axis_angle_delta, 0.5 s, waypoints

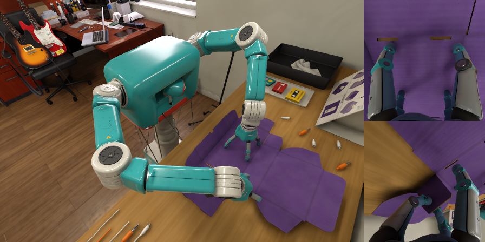R 605 -153 57, 13 47 -87, -11 88 46, 0, tips 0 10 115, 72 0 123, 0 20 123, -47 0 123. L 500 39 12, 0 0 -100, 70 72 0, 126, tips 0 73 123, 73 0 123, 0 -73 123, -73 0 123. Base. Camera 642 -446 672, -50 47 -73, 73 68 -6

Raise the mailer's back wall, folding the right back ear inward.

right position: -0.7 0.5 0.6; rotation: -0.57 -0.81 -0.16 12.3; thumb: 0.0 -1.7 0.4; index: 0.0 0.0 0.0; middle: 0.0 -1.8 -0.8; ring: 0.0 0.0 0.0
left position: -0.3 0.1 -2.0; rotation: -0.45 0.85 0.25 1.2; gripper: 11.8; thumb: 0.0 -1.4 0.4; index: -1.5 0.0 0.4; middle: 0.0 1.0 0.4; ring: 0.6 0.0 0.2
